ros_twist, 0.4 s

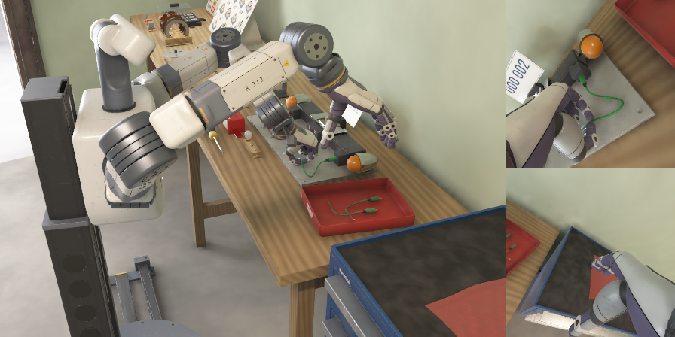R 503 -394 358, 0 0 -100, 100 0 0, 96, tips 15 -12 123, 21 106 124, 4 106 125, -13 107 122, -28 104 102. L 541 123 12, -4 20 -98, -99 -16 1, 0, tips 16 -35 107, 19 -50 108, 7 -45 63, -10 -43 56, -22 -42 51. Base. Camera 166 -1275 839, 14 85 -50, 99 -17 -2

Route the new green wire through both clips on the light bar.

right_twist: {linear: {x: 0.000, y: 0.000, z: 0.000}, angular: {x: 0.00, y: 0.00, z: 0.00}}
right_gripper: {position: 0.096}
right_thumb: {thumb_x: 0.000, thumb_y: 0.000, thumb_z: 0.000}
right_index: {index_x: 0.000, index_y: 0.000, index_z: 0.000}
right_middle: {middle_x: 0.000, middle_y: 0.000, middle_z: 0.000}
right_ring: {ring_x: 0.000, ring_y: 0.000, ring_z: 0.000}
right_little: {little_x: 0.000, little_y: 0.000, little_z: 0.000}
left_twist: {linear: {x: 0.002, y: -0.005, z: -0.034}, angular: {x: 0.00, y: 0.00, z: 0.00}}
left_gripper: {position: 0.000}
left_thumb: {thumb_x: -0.001, thumb_y: -0.003, thumb_z: -0.002}
left_index: {index_x: 0.000, index_y: 0.003, index_z: -0.002}
left_middle: {middle_x: 0.000, middle_y: 0.000, middle_z: 0.000}
left_ring: {ring_x: 0.000, ring_y: 0.000, ring_z: 0.000}
left_little: {little_x: 0.000, little_y: 0.000, little_z: 0.000}
cmd_vel: {linear: {x: 0.000, y: 0.000}, angular: {z: 0.000}}
